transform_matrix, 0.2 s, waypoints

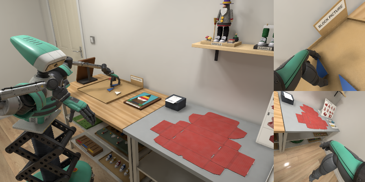R 404 -290 226, 0 0 -100, 100 0 0, 96, tips 15 -12 123, 21 106 124, 4 106 125, -13 107 122, -28 104 102. L 374 704 27, -2 1 -100, -67 -75 1, 80, tips 15 1 124, 23 -94 126, 6 -94 125, -10 -40 66, -21 -39 60. Base. Camera 752 -1092 725, -8 92 -39, 100 8 -3
right matrix: 0.000 1.000 0.000 0.404 1.000 0.000 0.000 -0.290 0.000 0.000 -1.000 0.226; gripper: 0.096; thumb: 0.015 -0.012 0.123; index: 0.021 0.106 0.124; middle: 0.004 0.106 0.125; ring: -0.013 0.107 0.122; little: -0.028 0.104 0.102
left matrix: 0.746 -0.665 -0.019 0.374 -0.665 -0.747 0.008 0.704 -0.020 0.007 -1.000 0.027; gripper: 0.080; thumb: 0.015 0.001 0.124; index: 0.023 -0.094 0.126; middle: 0.006 -0.094 0.125; ring: -0.010 -0.040 0.066; little: -0.021 -0.039 0.060
base: 0.000 0.000 0.000

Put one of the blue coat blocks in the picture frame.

left matrix: 0.746 -0.665 -0.019 0.374 -0.665 -0.747 0.008 0.704 -0.020 0.007 -1.000 0.028; gripper: 0.066; thumb: 0.015 -0.009 0.124; index: 0.023 -0.086 0.126; middle: 0.006 -0.084 0.125; ring: -0.010 -0.040 0.067
